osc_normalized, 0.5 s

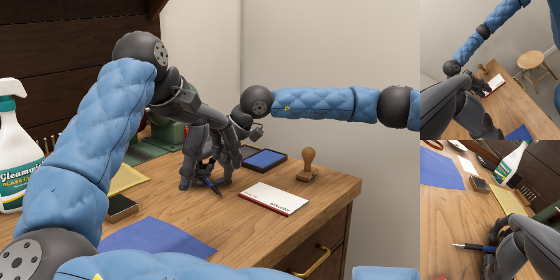R 676 -110 -1, 0 0 -100, 77 64 0, 13, tips 18 26 107, 26 66 108, 6 44 75, -13 40 67. L 519 52 145, 0 -2 -100, 1 100 -2, 92, tips 16 7 124, 29 -101 124, 6 -101 124, -17 -101 121. Camera 108 479 424, 65 -68 -36, -73 -69 -2

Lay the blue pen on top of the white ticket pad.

[-0.001, -0.002, -0.002, 0.000, 0.000, 0.000, 0.90, 0.001, 0.031, -0.001, -0.001, -0.043, 0.001, 0.000, 0.000, 0.000, 0.000, 0.000, 0.000, 0.000, 0.000, 0.000, 0.000, 0.000, 0.000, -0.91, 0.000, 0.000, 0.000, 0.000, 0.000, 0.000, 0.000, 0.000, 0.000, 0.000, 0.000, 0.000]
